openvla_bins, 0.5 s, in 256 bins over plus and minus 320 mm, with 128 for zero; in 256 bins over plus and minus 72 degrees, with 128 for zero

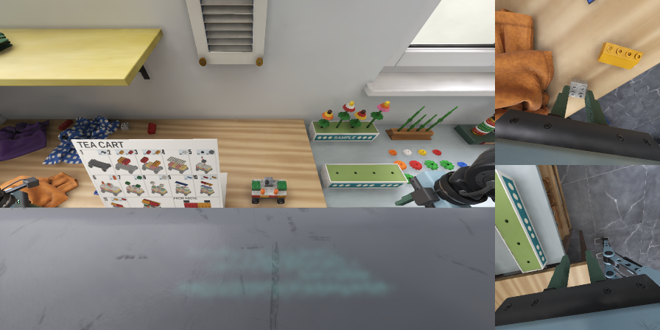R 438 124 457, -1 55 84, 1 84 -55, 30. L -712 182 579, 0 55 84, 65 64 -42, 30. Base. Head 0 57. Camera 623, 0 -55 -84

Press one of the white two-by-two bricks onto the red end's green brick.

128 128 128 128 128 128 70 128 129 130 128 128 128 69 128 128 128 128 128
